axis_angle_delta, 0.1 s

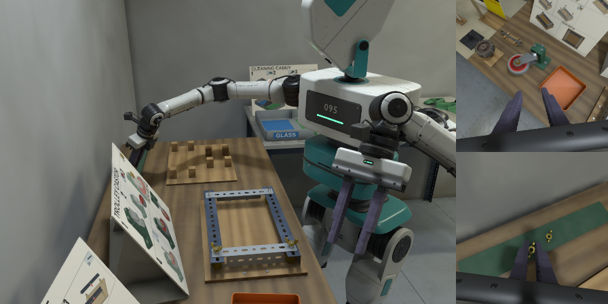R 534 -614 56, 21 -43 -88, -90 -44 1, 14. L 504 364 270, 48 13 -87, 26 -97 0, 43. Base. Camera 1032 738 728, -52 -75 -41, -82 58 -2

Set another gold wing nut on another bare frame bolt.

right position: -1.6 3.8 0.6; rotation: 0.00 0.00 1.00 14.0; gripper: 0.0
left position: 0.0 0.0 0.0
base: 0.0 0.0 0.0
